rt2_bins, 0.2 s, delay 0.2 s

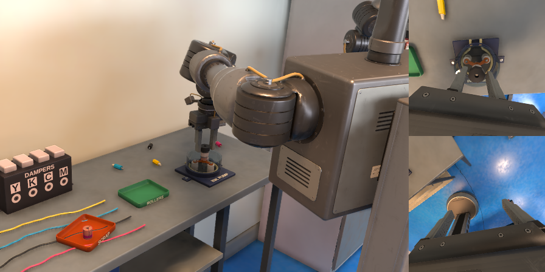R 426 -352 249, 0 0 -100, 0 -100 0, 110. L 626 30 92, 0 0 -100, 4 -100 0, 42. Base. Camera -562 768 700, 79 -49 -38, -50 -86 8

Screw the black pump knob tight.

0 128 128 128 128 128 128 0 128 128 128 128 128 128 194 128 128 128
